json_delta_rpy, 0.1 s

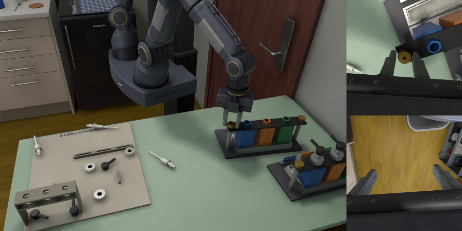R 251 -279 305, 0 0 -100, 0 100 0, 110. L -29 607 134, 0 0 -100, -71 71 1, 31. Base. Camera 510 1196 775, -37 -69 -62, -88 47 1

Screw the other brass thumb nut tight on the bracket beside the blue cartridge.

{"left": {"rotation": {"roll": 0.2, "pitch": -0.1, "yaw": 11.2}}}
